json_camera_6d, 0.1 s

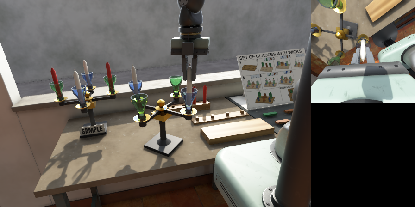R 110 -87 641, 5 91 41, 94 9 -32, 17. Base. Camera 488, -7 -91 -40
{"arm": {"position": [0.110, -0.087, 0.641], "rotation": [0.330, -0.400, 0.855, 0.943, 0.094, -0.320], "gripper": 0.017}, "base": [0.000, 0.000, 0.000]}

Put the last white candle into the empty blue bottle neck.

{"arm": {"position": [0.110, -0.082, 0.643], "rotation": [0.329, -0.400, 0.855, 0.943, 0.092, -0.320], "gripper": 0.013}, "base": [0.000, 0.000, 0.000]}
